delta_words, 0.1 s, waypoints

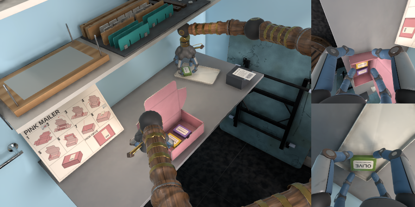R 79 1002 1417, 0 100 0, -61 0 -79, 88, tips 0 -54 179, 54 0 179, 0 54 179, -54 0 179. L -129 884 690, -11 93 36, -99 -13 3, 79, tips 0 50 179, 50 0 179, 0 -49 179, -49 0 179. Base. Camera 1940, -9 67 74, 99 13 0

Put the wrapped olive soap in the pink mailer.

R right 7 down 5 away 1 tipaway 0 close 1t500500500i500500500m500500500r500500500 L right 0 ccw 1 close 1t500500500i500500500m500500500r500500500 B500500500
